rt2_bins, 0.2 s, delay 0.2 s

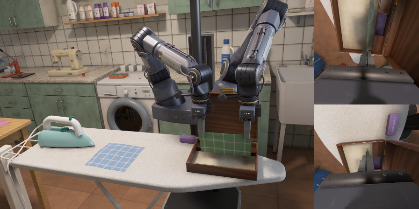R 459 115 991, -1 0 -100, -100 -1 1, 2. L 458 279 990, 0 0 -100, -100 0 0, 2. Base. Camera 1332 303 1436, -87 -36 -34, -35 93 -10

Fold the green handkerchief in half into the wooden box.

0 143 128 114 128 128 128 255 144 128 114 127 127 128 243 128 128 128
